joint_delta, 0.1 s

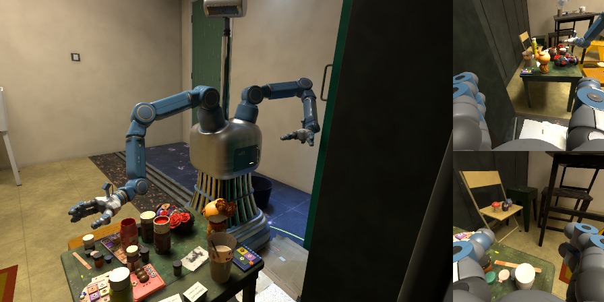R joints 95 77 29 74 153 64 -111, 224 -808 578, 37 -92 -11, -93 -37 0, 83, tips 0 -53 116, 15 52 117, -15 52 117. L joints 62 59 40 117 41 44 -64, 414 99 768, 23 -97 -11, -97 -22 -8, 115, tips 0 72 116, 15 -71 117, -15 -71 117. Torso joints 9. Camera 1034 -932 1042, -71 64 -29, 66 75 4

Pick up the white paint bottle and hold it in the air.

R500501500498499500500501t500500500i500500500m500500500 L500501500499499500500500
